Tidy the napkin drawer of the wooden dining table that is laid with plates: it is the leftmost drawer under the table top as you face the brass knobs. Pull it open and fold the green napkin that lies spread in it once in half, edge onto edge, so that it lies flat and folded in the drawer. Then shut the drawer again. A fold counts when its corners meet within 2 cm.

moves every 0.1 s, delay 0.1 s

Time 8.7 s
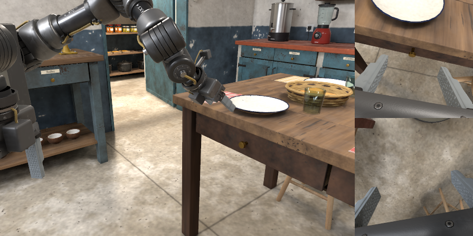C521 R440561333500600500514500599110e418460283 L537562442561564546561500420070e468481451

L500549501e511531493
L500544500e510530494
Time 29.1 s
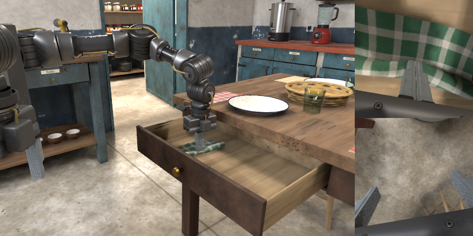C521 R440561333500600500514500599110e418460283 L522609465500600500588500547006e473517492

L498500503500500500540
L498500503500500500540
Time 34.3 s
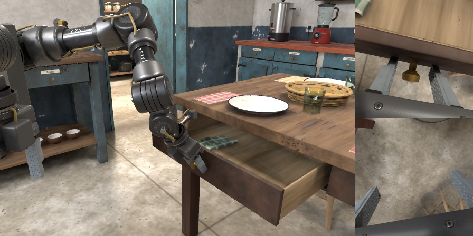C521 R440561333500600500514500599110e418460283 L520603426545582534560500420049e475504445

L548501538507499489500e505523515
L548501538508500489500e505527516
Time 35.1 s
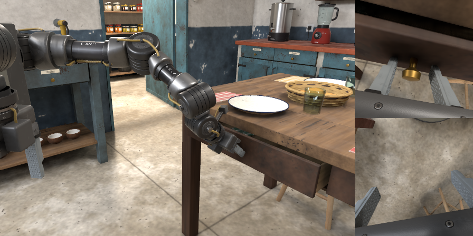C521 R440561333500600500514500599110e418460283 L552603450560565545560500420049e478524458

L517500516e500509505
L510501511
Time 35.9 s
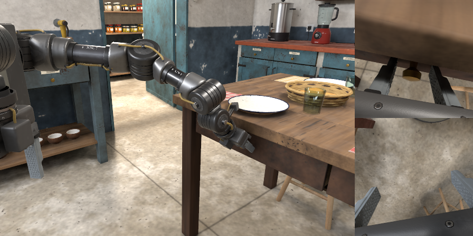C521 R440561333500600500514500599110e418460283 L563603458561565545560500420050e478528459

hold
L499493502501499498540
L490485497501499497540
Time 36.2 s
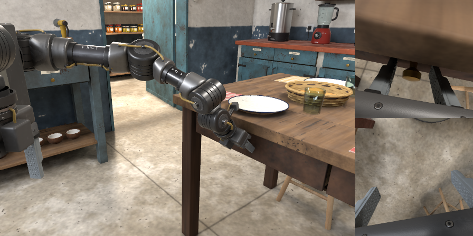C521 R440561333500600500514500599110e418460283 L563603458560566545560500420050e478528459

L478476487501499497540
L467471476500500499540
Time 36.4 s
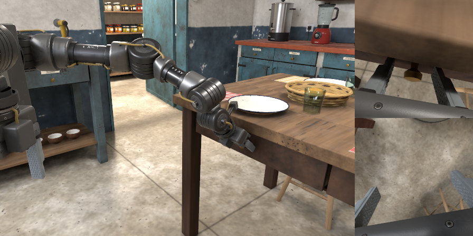C521 R440562333500600500514500599110e418460284 L562601459561564546560500420065e478526461

L462468470500500500531
L462468469500500500500e499469488
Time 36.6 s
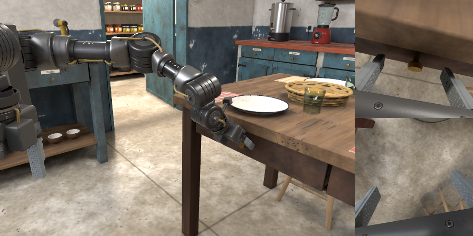C521 R440561333500600500514500599110e418460284 L556596455562563546560499420094e478521462

L467473474e498468482
L474479481e497471482
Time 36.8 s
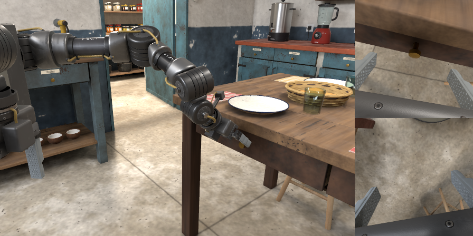C521 R440562333500600500514500599110e418460283 L548590449562564546560499420110e478516461

L485489490e498483487
L494496496e499493493
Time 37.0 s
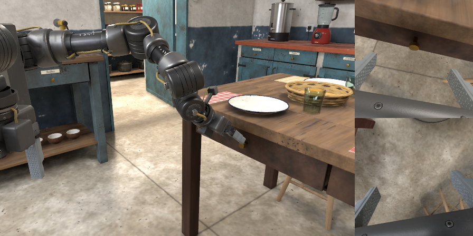C521 R440561333500600500514500599110e418460283 L543585445562563546560499420110e477510458

Le500499498
hold
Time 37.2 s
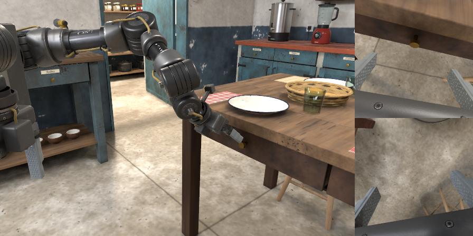C521 R440562333500600500514500599110e418460283 L542584444562563546560499420110e477508456

hold
hold
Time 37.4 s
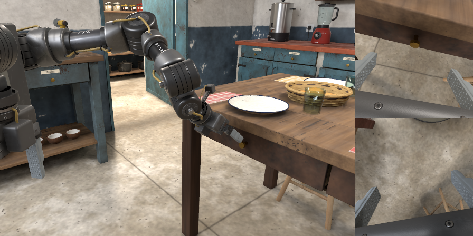C521 R440561333500600500514500599110e418460283 L542584444562563546560499420110e477508456

hold
hold
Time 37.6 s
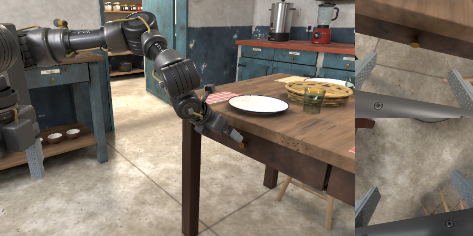C521 R440561333500600500514500599110e418460283 L542584444562563546560499420110e477508456

hold
hold
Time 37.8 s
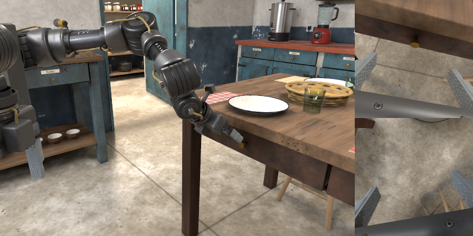C521 R440561333500600500514500599110e418460283 L542584444562563546561499420110e477508456

hold
hold
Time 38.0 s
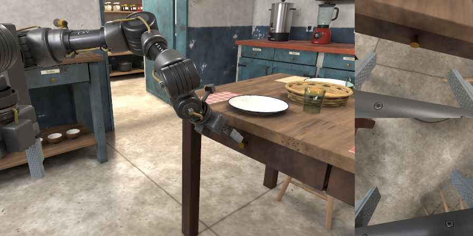C521 R440561333500600500514500599110e418460283 L542584444562563546561499420110e477508456

done
